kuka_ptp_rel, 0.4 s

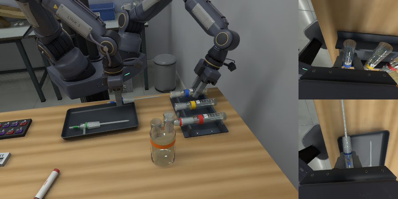R joints -4 31 13 115 -37 46 -12, 399 -134 47, 1 0 -100, 83 -56 0, 23. L joints -5 57 -5 63 7 75 57, 561 114 42, -25 -36 -90, 83 -56 0, 29. Torso joints 457. Camera 968 -453 498, -63 52 -58, 66 75 -5

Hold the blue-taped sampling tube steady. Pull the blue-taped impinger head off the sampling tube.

R: PTP_REL {A1 11.72, A2 -9.21, A3 -1.79, A4 6.96, A5 1.03, A6 -2.88, A7 -14.52}
R: GRIP(0.2)
L: PTP_REL {A1 0.00, A2 0.04, A3 0.00, A4 -0.05, A5 0.01, A6 0.02, A7 0.00}
L: GRIP(55.6)
